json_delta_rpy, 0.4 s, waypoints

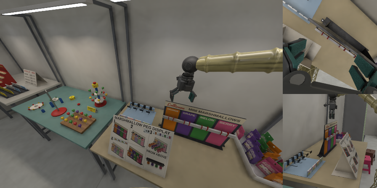R 640 -264 386, -1 0 -100, -6 -100 0, 112. Base. Camera 139 -1 761, 84 0 -55, 0 -100 0

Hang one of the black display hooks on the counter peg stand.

{"arm": {"position": {"x": 91.2, "y": 41.7, "z": -12.0}, "rotation": {"roll": 0.0, "pitch": -0.5, "yaw": -4.7}, "grip": 0.64}, "base": {"forward": 0.1, "left": 0.0, "turn_left": 0.0}}
